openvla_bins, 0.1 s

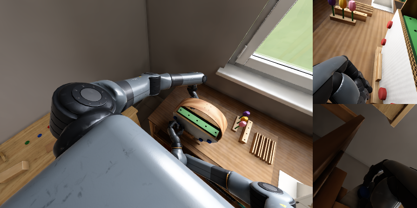R 148 122 686, 60 -67 43, -79 -59 18, 10, tips 17 26 107, 25 62 109, 6 44 74, -13 40 66. L 229 39 745, -49 82 29, -87 -44 -23, 0, tips 24 -44 81, 24 -47 124, 6 -44 75, -13 -40 67. Base. Head 40 58. Camera 736, 0 -54 -84

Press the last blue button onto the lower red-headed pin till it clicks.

128 128 128 128 128 128 0 128 128 128 128 127 128 128 128 127 128 128 128 128 128 128 128 128 128 0 128 128 128 128 128 128 128 128 128 128 128 128 128 128 128 128 128
